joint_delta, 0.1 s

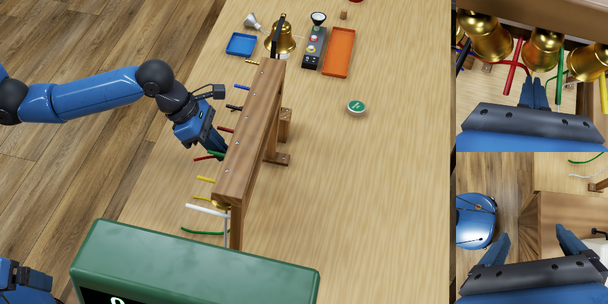R joints -19 3 112 21 -95 92, 456 -1 986, 17 43 -89, 89 31 33, 94. L joints 22 22 90 6 -74 171, 659 423 1030, 60 13 -79, 21 -98 0, 4. Torso joints 781. Camera 1007 -332 1926, -28 62 -73, 90 43 2

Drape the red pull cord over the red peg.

L500500500500500500511
